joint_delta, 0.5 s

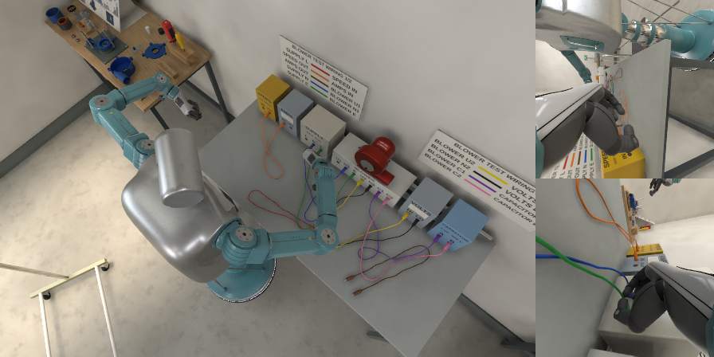R joints 58 37 -70 83 85 -27 -73, 591 -107 49, 61 12 -78, 0 99 16, 0, tips 18 36 106, 19 56 107, 6 44 74. L joints 59 94 -75 93 148 -66 -153, 381 432 139, 58 -28 -77, 43 90 0, 13, tips 17 -27 107, 17 -67 108, 7 -44 74. Torso joints 353. Base. Camera 26 -528 1358, 23 35 -91, 68 -72 -11

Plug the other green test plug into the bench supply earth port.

R504484514462540488445501t500503498i500495498m500500495 L500497501498498499502499t500500500i500500500m500500500 B500500500
